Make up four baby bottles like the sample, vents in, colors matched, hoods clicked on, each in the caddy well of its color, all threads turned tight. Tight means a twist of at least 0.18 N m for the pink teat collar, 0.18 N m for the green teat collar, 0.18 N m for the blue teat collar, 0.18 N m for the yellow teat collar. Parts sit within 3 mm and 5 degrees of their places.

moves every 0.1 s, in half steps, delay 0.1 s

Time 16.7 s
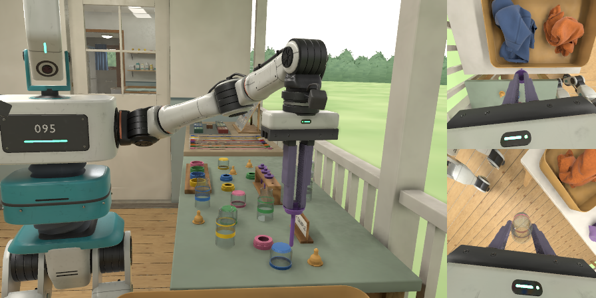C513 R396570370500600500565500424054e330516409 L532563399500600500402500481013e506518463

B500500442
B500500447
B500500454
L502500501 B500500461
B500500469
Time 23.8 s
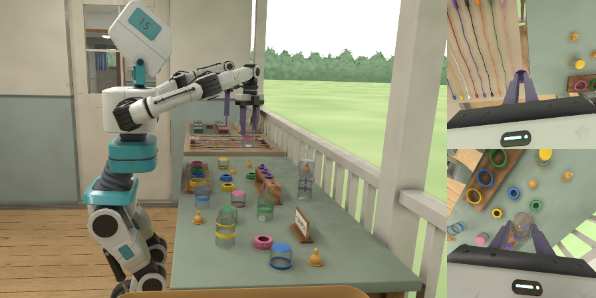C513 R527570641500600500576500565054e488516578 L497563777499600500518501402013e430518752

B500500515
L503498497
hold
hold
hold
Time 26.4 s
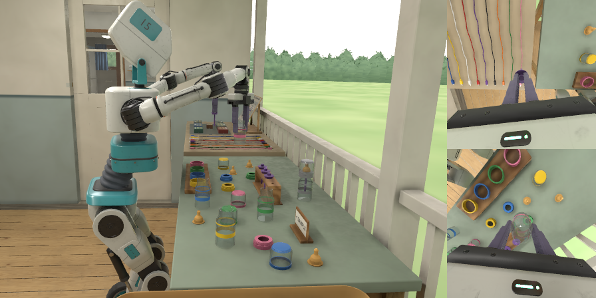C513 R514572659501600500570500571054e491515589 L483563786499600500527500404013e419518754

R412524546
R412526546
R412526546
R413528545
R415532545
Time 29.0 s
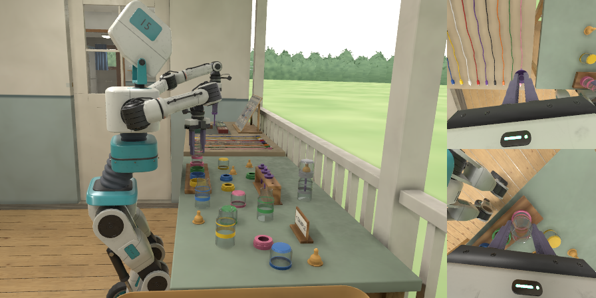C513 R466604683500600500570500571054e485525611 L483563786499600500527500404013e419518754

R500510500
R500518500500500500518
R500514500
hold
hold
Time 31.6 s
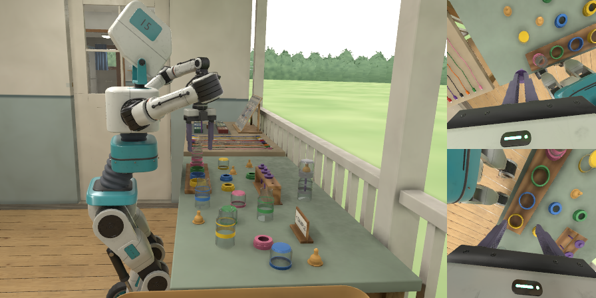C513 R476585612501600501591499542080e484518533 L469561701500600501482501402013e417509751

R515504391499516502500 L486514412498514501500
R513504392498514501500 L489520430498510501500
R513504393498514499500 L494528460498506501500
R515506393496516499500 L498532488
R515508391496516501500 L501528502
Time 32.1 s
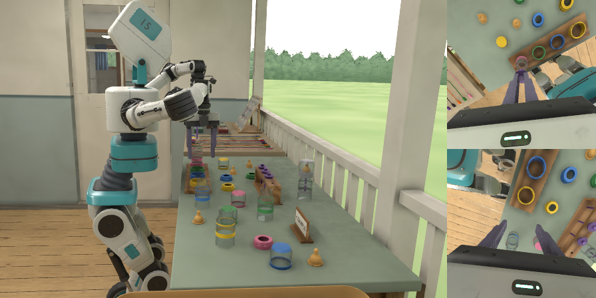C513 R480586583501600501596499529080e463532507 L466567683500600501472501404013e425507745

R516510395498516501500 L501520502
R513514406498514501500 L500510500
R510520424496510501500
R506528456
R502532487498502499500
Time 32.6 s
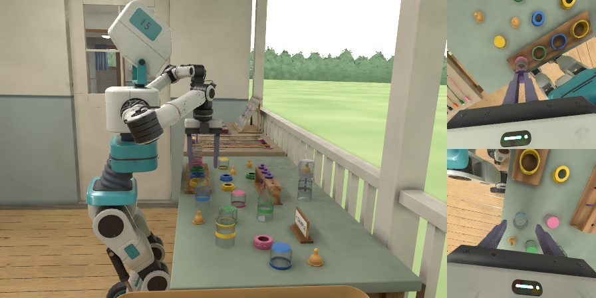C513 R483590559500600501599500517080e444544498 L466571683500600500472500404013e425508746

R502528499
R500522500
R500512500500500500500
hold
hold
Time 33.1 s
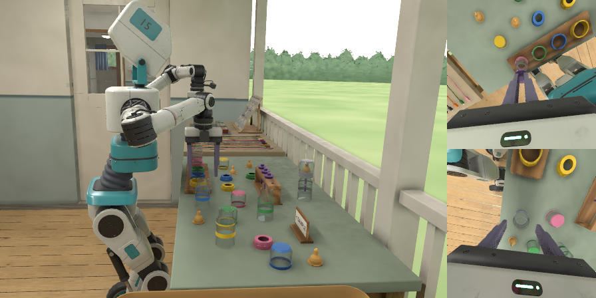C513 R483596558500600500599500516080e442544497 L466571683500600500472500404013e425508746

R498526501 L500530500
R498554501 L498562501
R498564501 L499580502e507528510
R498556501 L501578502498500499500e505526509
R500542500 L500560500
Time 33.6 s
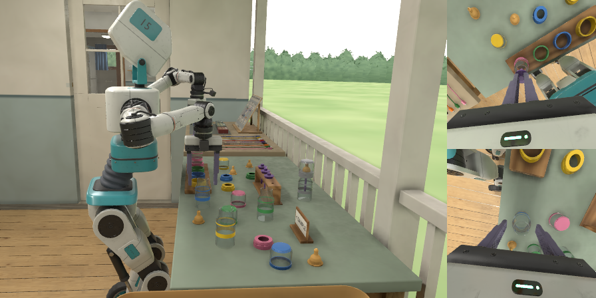C513 R483607558500600500599500516080e440546497 L466584684500600500472500404013e427514748

R500528500 L500536500
R500514500 L500522500
L500514500
hold
hold
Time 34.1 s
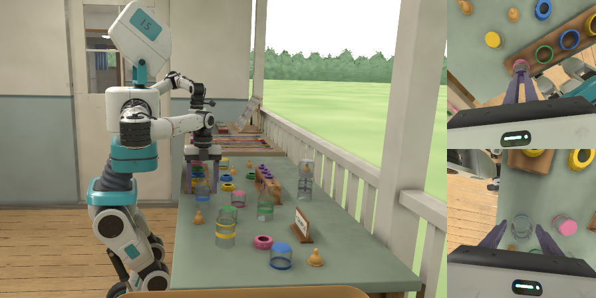C513 R483612558500600500599500516080e440546497 L466592684500600500473500404013e428516748

R500500500500500500460
R500500500500500500460
R500500500500500500460
hold
R500500500500500500460
R500500500500500500460
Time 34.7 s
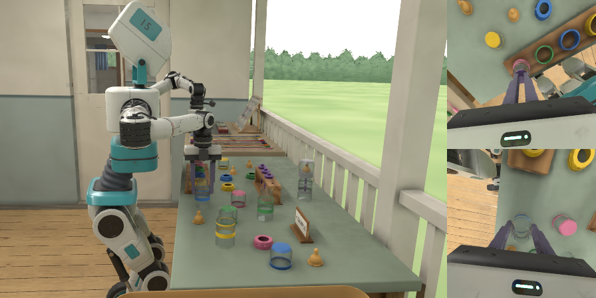C513 R483612558500600500599500516055e440546497 L466592684500600500472500404013e428516748

R500500500500500500490
R500500500500500500490
R500500500500500500490
hold
hold
hold
hold
L500502500500500500516
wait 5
R499488502 L500488500500500500509
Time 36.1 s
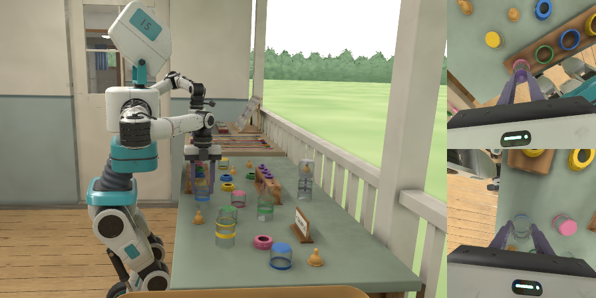C513 R483612558500600500599500516054e440546497 L466592684500600500472500404030e428516748

R499468509 L500464500
R495456533 L523458508
R491458567 L565474520
R490464591e596456540 L592496528e530506482
R488470598e602444553 L600510532e535510479
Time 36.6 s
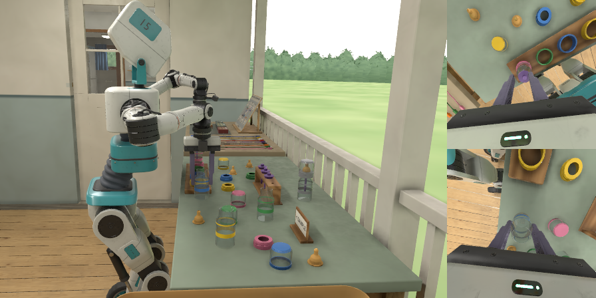C513 R481603569500600500599500516054e454540502 L475585686500600500472500404039e431515746

R484474599 L598518533e539514476
R483478601 L600522532e542518473
R487478602 L600524534e545522470
R487478602 L600526532e548524465
R485480603 L600528532e548526460
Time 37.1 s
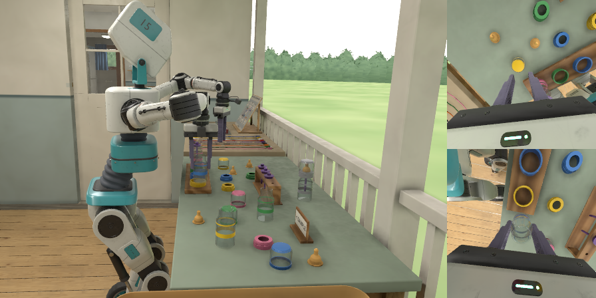C513 R478596596500600499599500517054e479525524 L502590695499600499472499404039e443521738

R486482605 L598530533e549526454
R485486603 L595536532
R487488602 L593540530
R489494593 L583544525
R490502583 L565548520
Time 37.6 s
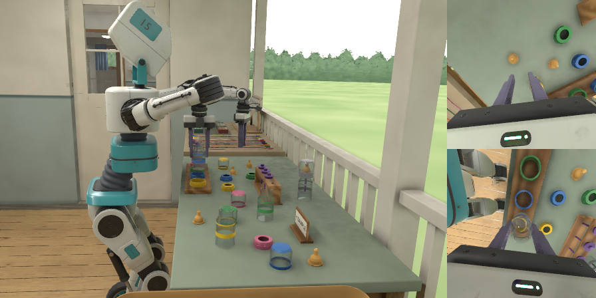C513 R474592623500600499599500517054e491516553 L527600704499600499473499404039e457531722

R491512561 L544548514
R496524528 L523544506
R500530506e504508507 L507536502
R502526499 L502526499
R500516500 L500516500
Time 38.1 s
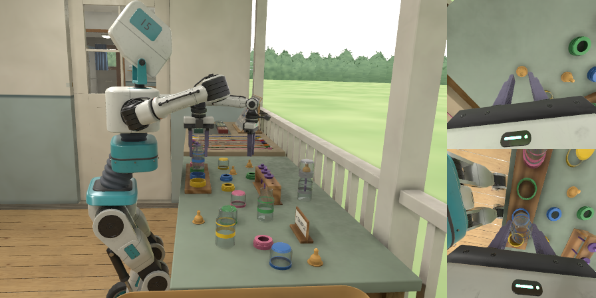C513 R472597633500600500599500516054e494518562 L535611706500600499472499404039e460539716

R500508500
hold
hold
R496506501500500500508 L498520499
R492512502 L496540499501502502500
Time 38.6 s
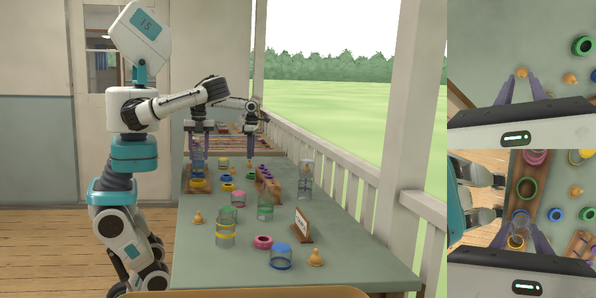C513 R472599633500600500599500516054e494518563 L535613706501600500472500404039e460540717

R495518504 L496548499
R498520501 L499542498
R500518500 L500532500
R500516500 L500520500
L500510500
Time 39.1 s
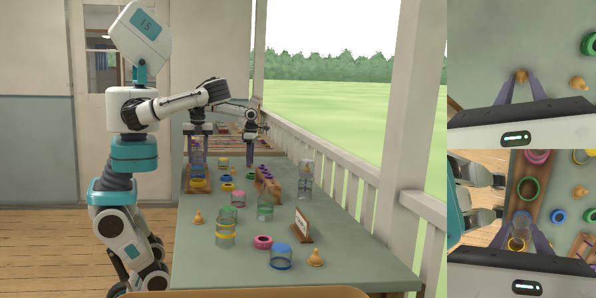C513 R471604634500600500599500516055e495521564 L534624706499600500472500404039e461546716

hold
hold
L500500500500500500497
L500500500500500500496
L500500500
hold
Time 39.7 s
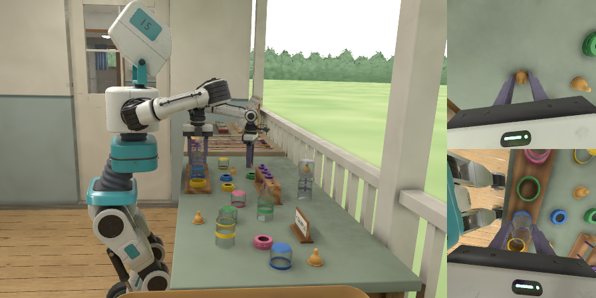C513 R471604634500600500599500516055e495521564 L534625706500600500472500404035e461546716

L500500500500500500497
L500500500
L500500500500500500497
hold
L500500500500500500497
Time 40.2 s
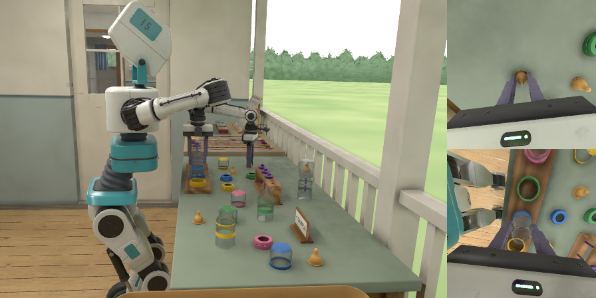C513 R471604634500600500599500516055e495521564 L534625706500600500472500404028e461546716

hold
hold
L500500500500500500497
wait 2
R500510500
R500518500500500500517
R500514500 L500500500500500500497
L500500500500500500496
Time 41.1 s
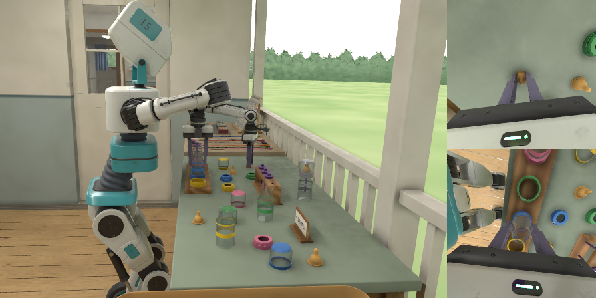C513 R471607634500600500599500517055e495522564 L534625706500600500472500404025e461546716

L500500500500500500508
hold
L500500500500500500508
R500496500 L500496500e499488502
R500476500 L498478499
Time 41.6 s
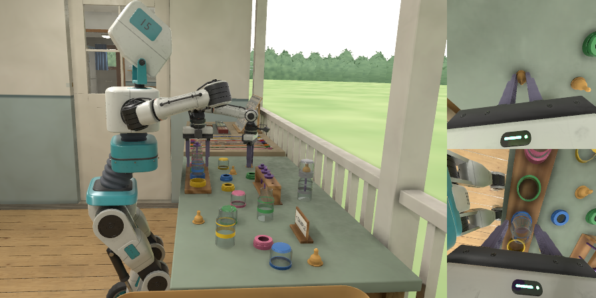C513 R471607634500600500599500517072e495522564 L534625706500600500472500404024e461545716

R500452500500500500497 L491456499
R502424499e486460490 L470436492
R506412500e483456486 L449428484
R539432498498502501500e488474481 L435430480
R576462496498502501497 L428438476
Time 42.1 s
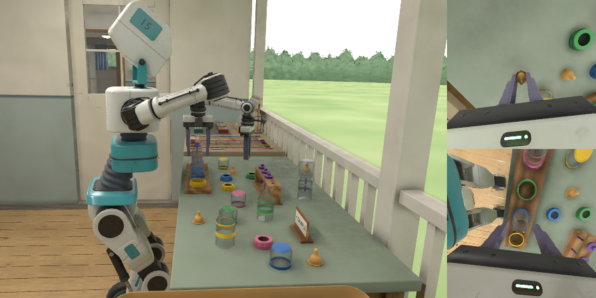C513 R473590634500600501599500517069e492514560 L526610703501600500472501404024e454532728

R596484494498502501500 L425442475
R601496494500504500497 L421446474
R601500494 L419448475
R603502494499502498497 L418452473e457464532
R603504494499502498500 L417456473e458464527
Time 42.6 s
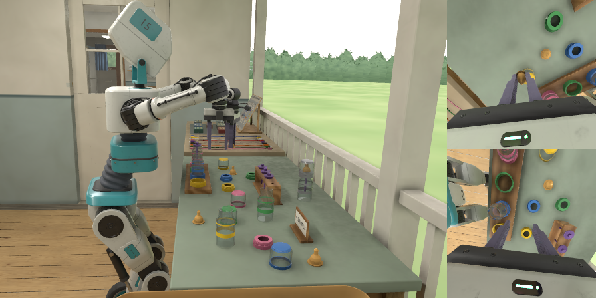C513 R499586632499600500599501514060e493519557 L505595696501600500472501404024e442521739

R601506496499504498497 L414458472
R603508496 L414460472
R601510496499502498497 L414462472
R601512496 L413464470e463474515
R599514495499504498497 L413470470
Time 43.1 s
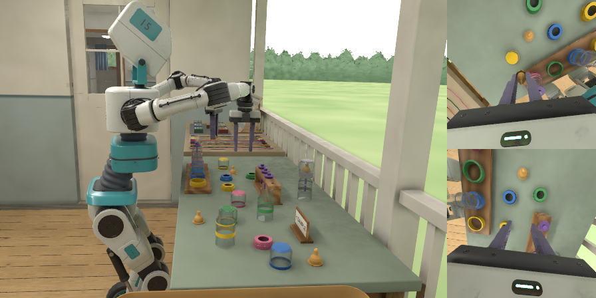C513 R527588631498600500599502511054e496524564 L482584689501600500472500404024e431514745

R586518495 L421482474
R568526498501502496497 L435496480
R540532500 L463514488
R513534502499500496497e502508506 L488528495
R501530504499500498500 L499528498
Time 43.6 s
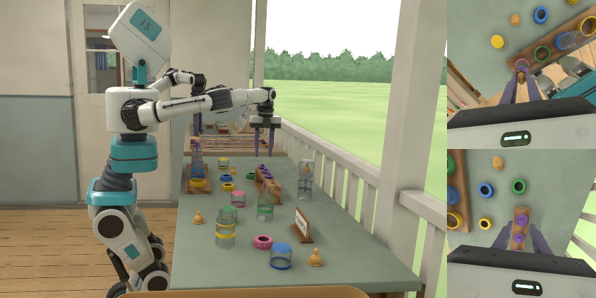C513 R544594630499600500600501509045e497529572 L466583684500600500472500404024e427513748

R501520502500500500497 L500520500
R500512500 L500510500
R500504500501500498497
hold
R500498500500500500497
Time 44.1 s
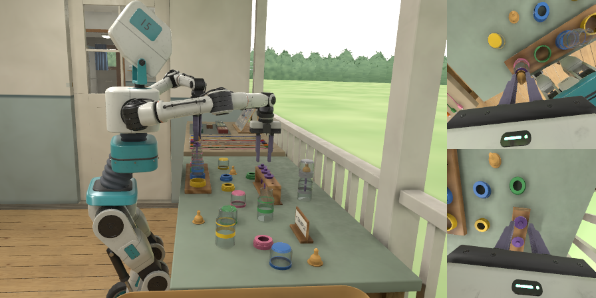C513 R544598630500600500600500509039e497530571 L466586684500600500472500404024e428515748

hold
hold
R496514501 L502514499
R494528500 L503528497499498498500
R498528499 L501528498
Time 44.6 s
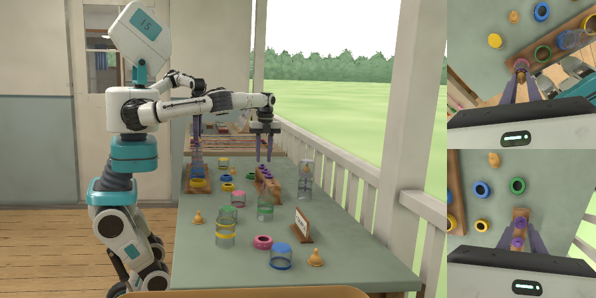C513 R543600630500600500600500509036e498531571 L466588684500600500472500404024e428516748

R500520500 L500518500
hold
R500504500 L501510502500500500508
L500502500500500500508
R500502500500500500497
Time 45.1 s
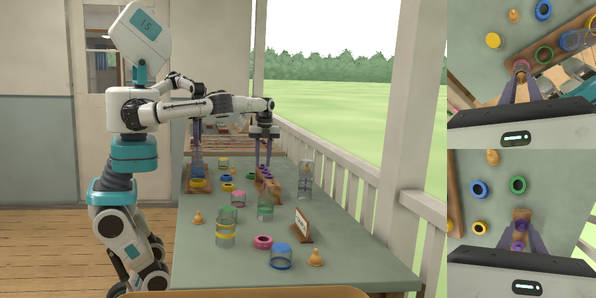C513 R543604630500600500600500509036e498532570 L467591683500600500472500404027e429517748

R500502500500500500496 L500502500500500500508
hold
L500502500500500500508
Le498492499
R502500499500500500497
hold
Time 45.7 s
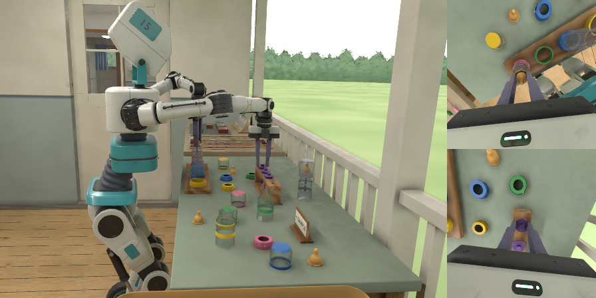C513 R543604630500600500600500509029e498532570 L467591683500600500473500404029e429516748

R501502502500500500497 L500502500500500500508
hold
R500500500500500500497
hold
R500502500500500500497
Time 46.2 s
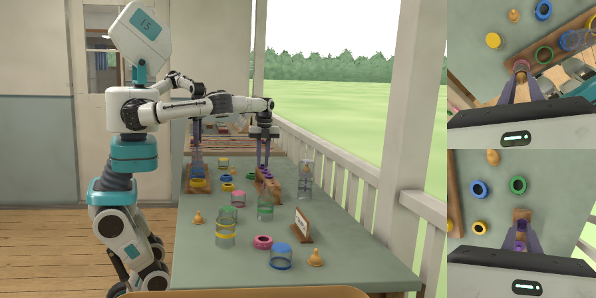C513 R543604630500600500600500509023e498532570 L467591683500600500473500404029e429516748

hold
R500500500500500500497
hold
R502500499500500500497
hold
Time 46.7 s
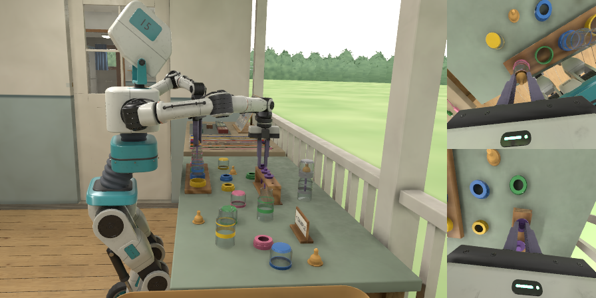C513 R543604630500600500600500510015e498532570 L467591683500600500473500404029e429516748

R500502500500500500497
hold
hold
R500502500500500500493 L500502500500500500513
R500502500500500500493
R500502500500500500493
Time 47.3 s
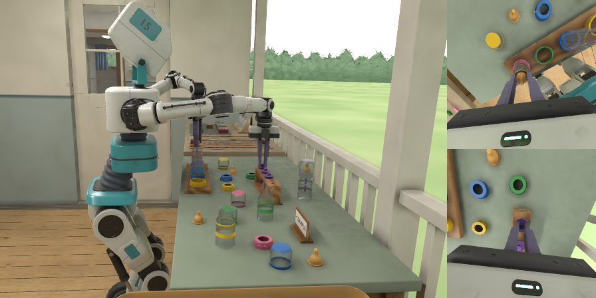C513 R543604630500600500600500510014e498532570 L467591683500600500473500404029e429516748

hold
R500488500 L500486500
R500466500 L500462500
R501438502 L502438501500498500500
R501416502 L506426505500492500500
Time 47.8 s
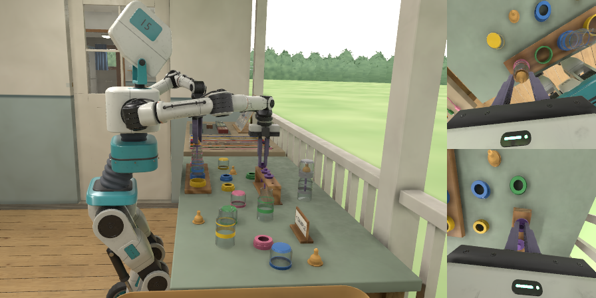C513 R543599630500600500600500509014e497529570 L467586683500600500473500404042e427513747

R498406501 L518436511500480500500
R492404500 L533460519500470500500
R471420502 L543480525500466500500
R439444504 L548494527500464500500e506492492
R413464503 L542504523500466500500
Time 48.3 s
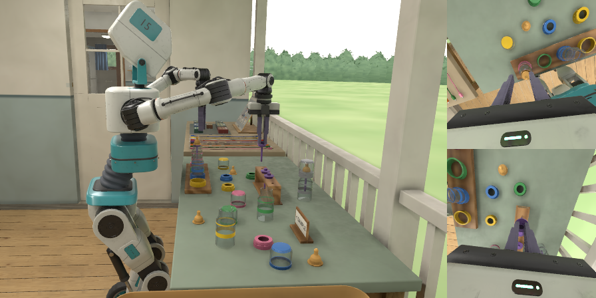C513 R539575631501600500600499509014e494518569 L474574688500600500496500400042e427510746

R405472504 L532512517502470499500
R403476504e486474467 L521514513502478499500
R403478504e486474473 L510508505
R401480505e487478479
R401482505e487478485 L500500500
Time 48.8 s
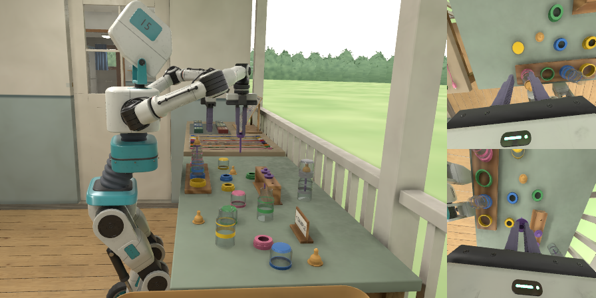C513 R513568632501600500600499510014e491511560 L481576691500600500516500401042e428510745

R401484505
R401486505
R399488506
R399490506
R407494505e488476508
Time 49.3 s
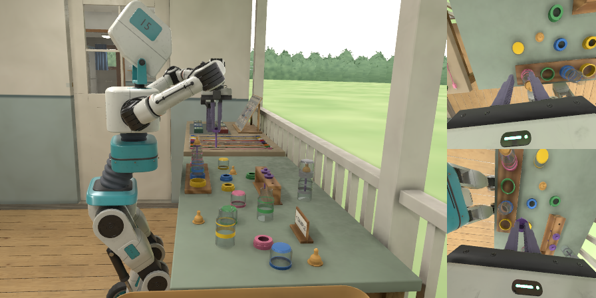C513 R486564633501600500600499510014e487505558 L481576691500600500516500401042e428510745

R422504505e488480510
R447516504e496492507
R476528503e504506505
R494530502e507510502
R500526500501500502500
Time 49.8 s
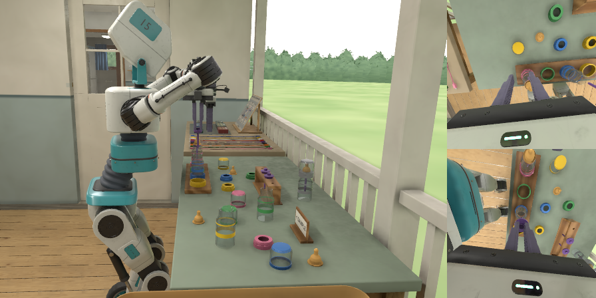C513 R471568634501600500600500509014e486504560 L481576692500600500515500401042e428510745

R500516500
hold
hold
hold
R501530502
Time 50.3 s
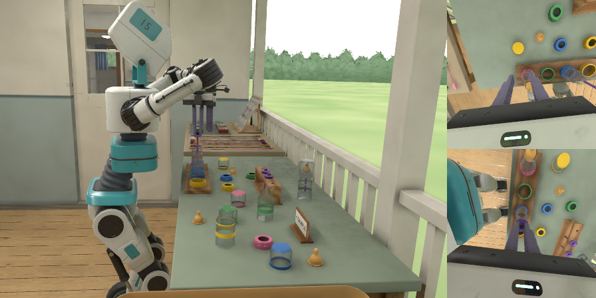C513 R471570634500600500600500509014e487504560 L481576692500600500515500401042e428510745

R501562504
R501580502
R498580501
R498560501
R500536500
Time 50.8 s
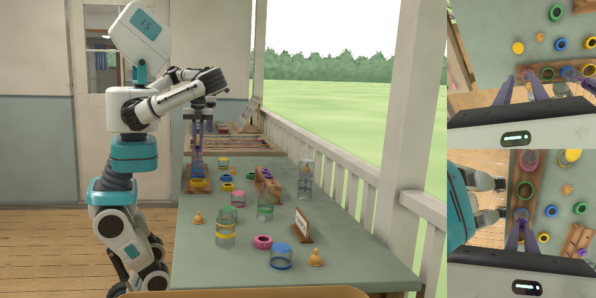C513 R471589634500600500600500510014e491512562 L481576691500600500515500401042e428510745

R500522500e501502502
R500514500
R501516498
hold
hold
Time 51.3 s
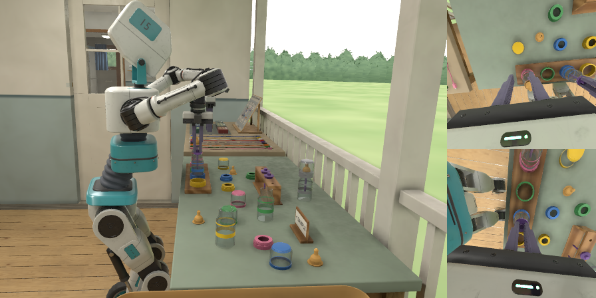C513 R471590635500600502600500509014e491512562 L481576691500600500515500401042e428510745

R501496496
R501474496
R500444500
R500424500
R500418500
